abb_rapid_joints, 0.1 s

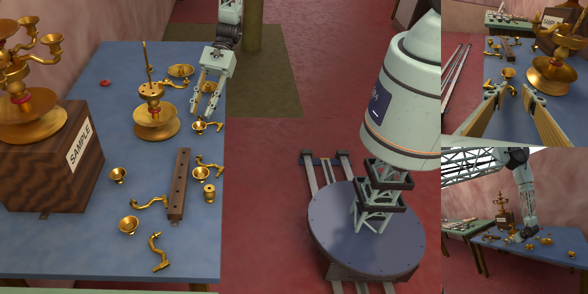R joints 33 71 106 75 57 3, 709 -117 40, 28 78 -56, 94 -33 1, 44. Torso joints 217. Base. Camera 595 912 784, 3 -74 -67, -100 -4 0
MoveAbsJ [33.1,70.8,106.2,74.6,56.9,2.6], vmax, fine, tool0;
g_MoveTo 43.9;
Set_torso [217.1];
Set_base [0.0,0.0,0.0];

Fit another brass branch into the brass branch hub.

MoveAbsJ [32.8,71.5,106.1,75.7,56.5,1.7], vmax, fine, tool0;
Set_base [0.0,-0.1,0.0];
